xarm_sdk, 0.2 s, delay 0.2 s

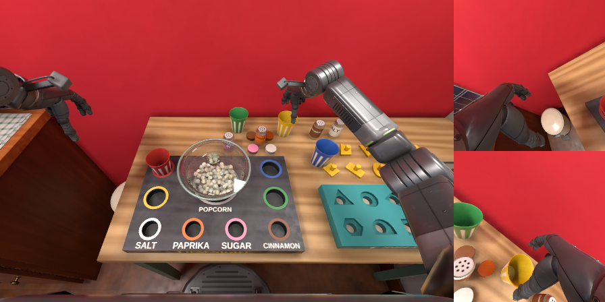R 636 -234 999, 0 0 -100, 100 7 0, 94, tips 15 -8 124, 24 101 125, 6 101 125, -10 40 66, -22 39 60. L 451 401 1108, 0 0 -100, -99 -17 0, 86, tips 15 3 124, 24 -98 125, 6 -97 125, -10 -40 66, -21 -39 59. Base. Head 0 52. Camera 68 1 1472, 62 0 -79, 0 -100 0
right.set_servo_cartesian([636.5, -233.9, 999.3, -179.9, 0.2, 93.8])
right.set_gripper_position(835)
right.move_thumb(14.5, -8.0, 124.1)
right.move_index(23.5, 101.2, 125.2)
right.move_middle(6.4, 101.5, 125.1)
right.move_ring(-10.0, 40.1, 65.9)
right.move_little(-21.6, 39.2, 59.6)
left.set_servo_cartesian([451.2, 400.6, 1108.0, 179.8, -0.2, -80.1])
left.set_gripper_position(760)
left.move_thumb(14.8, 3.4, 124.5)
left.move_index(24.1, -97.6, 125.0)
left.move_middle(6.0, -97.2, 125.4)
left.move_ring(-10.0, -40.3, 66.1)
left.move_little(-21.3, -39.2, 59.3)
base.move(0.0, 0.0, 0.0)
head.move(0.0, 51.6)

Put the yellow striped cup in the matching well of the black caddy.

right.set_servo_cartesian([634.2, -236.1, 993.3, -179.9, 0.2, 93.8])
right.set_gripper_position(741)
right.move_thumb(14.5, -2.0, 124.1)
right.move_index(23.5, 95.2, 125.2)
right.move_middle(6.4, 95.5, 125.0)
right.move_ring(-10.2, 40.1, 65.8)
right.move_little(-21.3, 39.2, 59.7)
left.set_servo_cartesian([451.5, 400.0, 1108.5, 179.8, -0.2, -80.1])
left.set_gripper_position(756)
left.move_thumb(14.4, 3.5, 124.5)
left.move_index(23.7, -97.2, 125.3)
left.move_middle(6.0, -97.4, 125.4)
left.move_ring(-10.0, -40.4, 66.0)
left.move_little(-21.0, -39.2, 59.2)
